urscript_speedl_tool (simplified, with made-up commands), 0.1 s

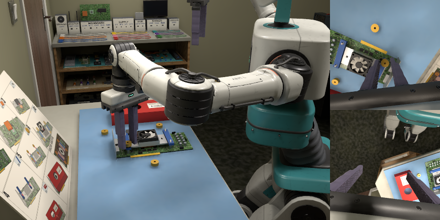R 123 267 1227, 0 100 0, -26 0 -97, 128. L -107 487 849, 0 100 0, -70 0 -72, 32. Base. Camera 1393, 0 41 91, 100 0 0

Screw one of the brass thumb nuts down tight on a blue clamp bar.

right: speedl(in_tool([0.000, 0.000, 0.000, 0.00, 0.00, 0.00]), a=5)
right: rq_move(0)
left: speedl(in_tool([0.000, 0.000, 0.000, 0.00, 0.00, -1.04]), a=5)
left: rq_move(191)
set_base([0.000, 0.000, 0.00])
